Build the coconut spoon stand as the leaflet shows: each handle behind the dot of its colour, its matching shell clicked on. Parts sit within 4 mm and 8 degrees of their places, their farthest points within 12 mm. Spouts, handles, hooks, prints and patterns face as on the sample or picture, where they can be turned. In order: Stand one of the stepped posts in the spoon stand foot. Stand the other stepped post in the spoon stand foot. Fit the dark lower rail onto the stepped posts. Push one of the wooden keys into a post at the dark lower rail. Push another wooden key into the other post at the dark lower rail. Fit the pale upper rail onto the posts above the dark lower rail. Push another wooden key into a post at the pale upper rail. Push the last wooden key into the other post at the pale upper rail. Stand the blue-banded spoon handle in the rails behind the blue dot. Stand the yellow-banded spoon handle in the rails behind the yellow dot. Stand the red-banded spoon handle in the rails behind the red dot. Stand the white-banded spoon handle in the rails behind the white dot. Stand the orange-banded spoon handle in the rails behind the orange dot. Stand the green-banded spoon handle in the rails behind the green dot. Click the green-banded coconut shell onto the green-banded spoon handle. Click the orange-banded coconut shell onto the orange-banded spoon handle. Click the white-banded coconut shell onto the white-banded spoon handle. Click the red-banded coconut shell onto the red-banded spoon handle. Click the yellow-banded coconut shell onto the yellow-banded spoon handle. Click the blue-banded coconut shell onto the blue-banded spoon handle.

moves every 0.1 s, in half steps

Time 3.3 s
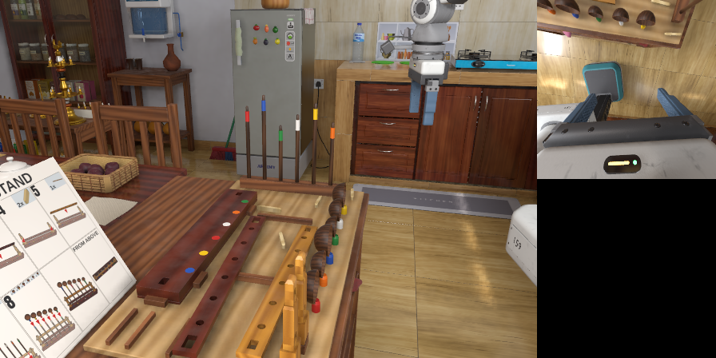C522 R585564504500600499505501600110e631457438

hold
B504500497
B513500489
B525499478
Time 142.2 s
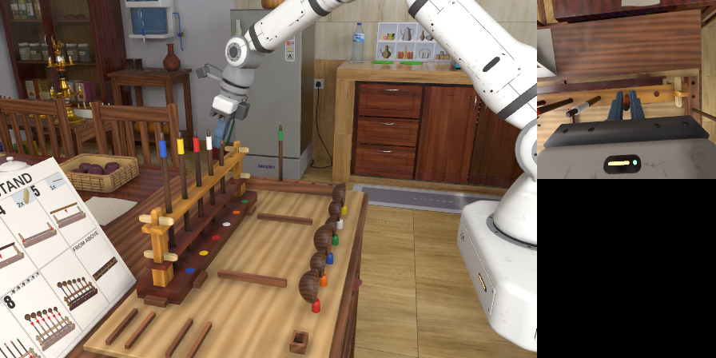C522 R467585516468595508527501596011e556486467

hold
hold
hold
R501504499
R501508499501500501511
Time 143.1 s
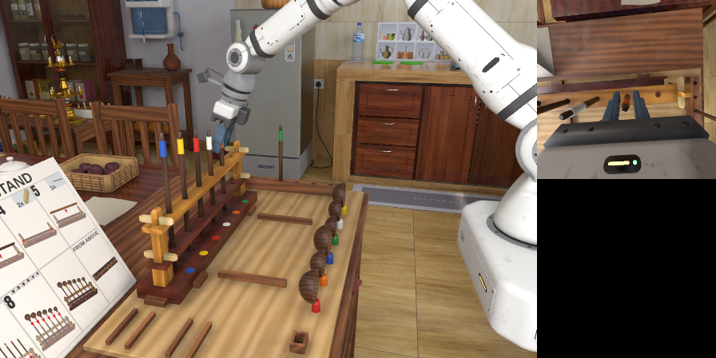C522 R467587516468594508527501596022e556486467

hold
hold
R504486499
R511468498
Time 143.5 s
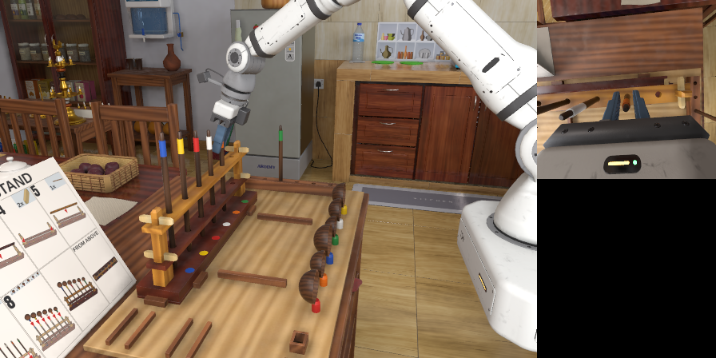C522 R467587516468594508527501596022e556486467

R520444496
R527432495
R534438508
R541456525500500500504
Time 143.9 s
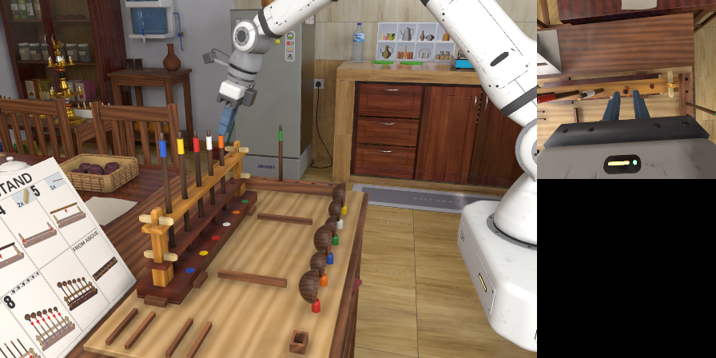C522 R471576515467594508527501596022e563480464

R556476552
R569490572
R577498584
R575504588
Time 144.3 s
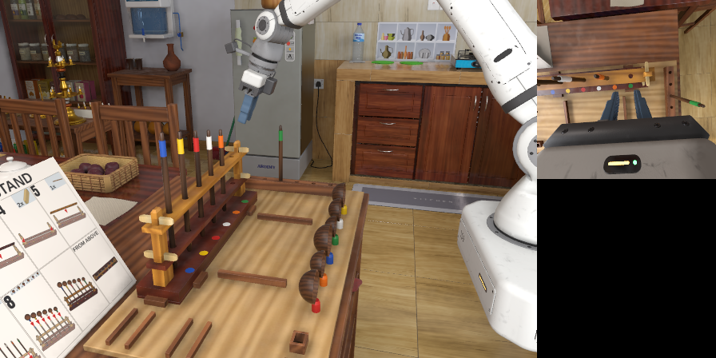C522 R483571527467594508527501596026e569477469

R572512591
R571518592
R567524593
R563530592
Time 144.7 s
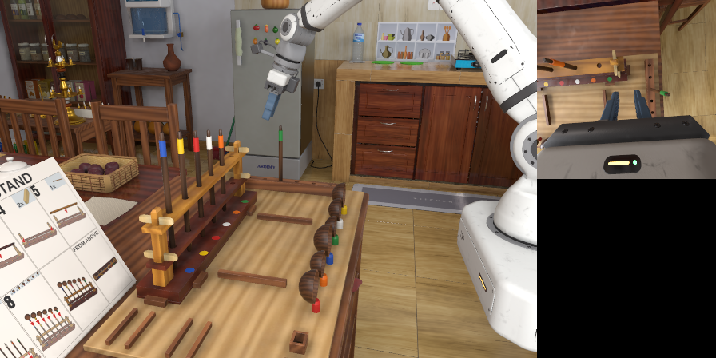C522 R497574545467594508527501596026e574480478

R556538590
R549540582
R536532564
R522522542
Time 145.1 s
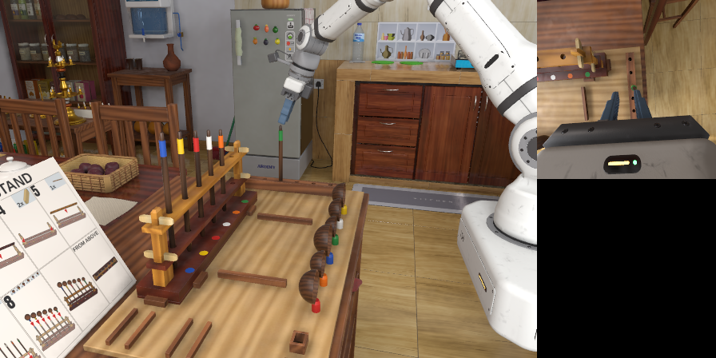C522 R509582564467594508527501596026e576487489

R509510519
hold
hold
hold
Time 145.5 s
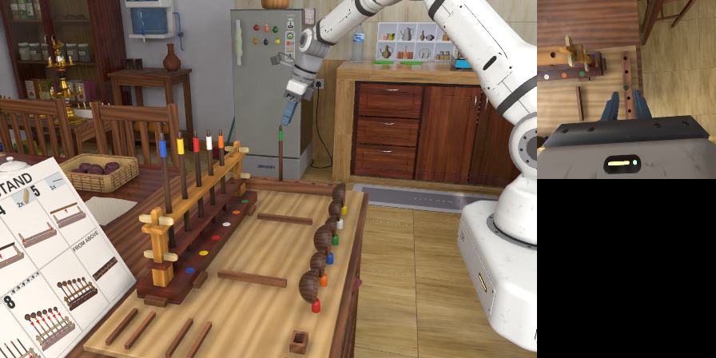C522 R510583566467594508527501596026e576489490

hold
R493516501
R489534502500502500500
R483552505
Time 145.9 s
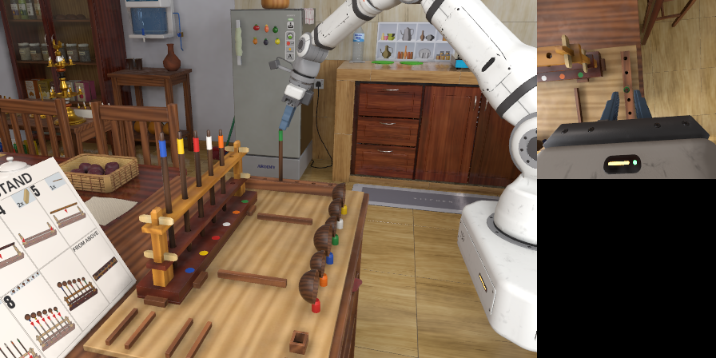C522 R508588567467594508528501596026e575490491

R480556507
R481552506
R484544503
R491524502
